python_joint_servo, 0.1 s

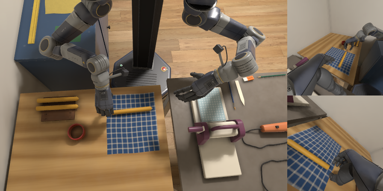R joints 50 59 -82 117 38 -84 45, 462 -132 67, 0 0 -100, 98 20 0, 29, tips 15 25 124, 21 69 125, 4 69 126, -13 69 121, -28 71 109. L joints 77 73 -65 109 114 -82 9, 374 190 207, -33 -46 -82, -82 57 1, 96, tips 15 12 123, 21 -106 124, 4 -106 125, -13 -107 122, -28 -104 102. Torso joints 450. Base. Camera 714 11 939, -35 1 -94, -8 100 4
right.servo_j([0.881, 1.035, -1.433, 2.048, 0.659, -1.465, 0.787])
right.gripper.move(0.029)
right.move_thumb(0.015, 0.025, 0.124)
right.move_index(0.021, 0.069, 0.125)
right.move_middle(0.004, 0.069, 0.126)
right.move_ring(-0.013, 0.069, 0.121)
right.move_little(-0.028, 0.071, 0.109)
left.servo_j([1.350, 1.274, -1.133, 1.904, 1.984, -1.431, 0.164])
left.gripper.move(0.096)
left.move_thumb(0.015, 0.012, 0.123)
left.move_index(0.021, -0.106, 0.124)
left.move_middle(0.004, -0.106, 0.125)
left.move_ring(-0.013, -0.107, 0.122)
left.move_little(-0.028, -0.104, 0.102)
torso.move(0.450)
base.move(0.000, 0.000, 0.000)

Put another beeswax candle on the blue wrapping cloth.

right.servo_j([1.085, 1.042, -1.428, 2.046, 0.759, -1.390, 0.617])
right.move_thumb(0.015, 0.024, 0.124)
right.move_ring(-0.013, 0.070, 0.122)
left.servo_j([1.349, 1.275, -1.133, 1.904, 1.984, -1.431, 0.165])
